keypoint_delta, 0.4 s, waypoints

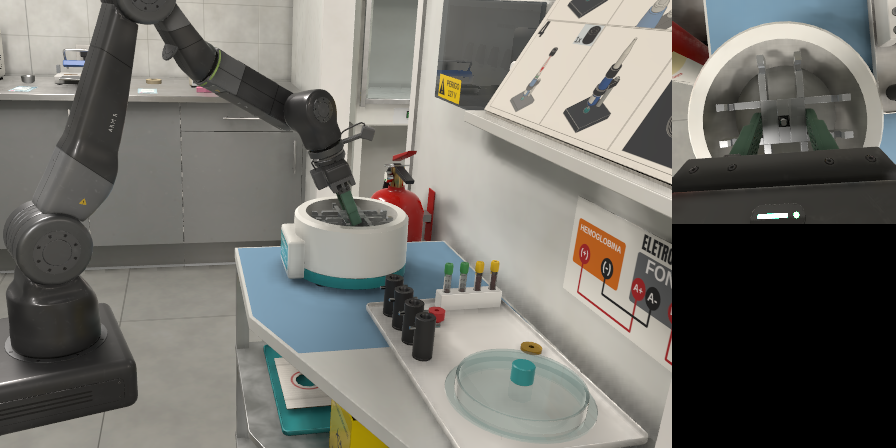R 50 411 1274, 39 92 8, 21 -1 -98, 51. Base. Camera 532, 2 32 95, 100 -5 0

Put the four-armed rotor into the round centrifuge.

R500510500502500486495501511 B500500500
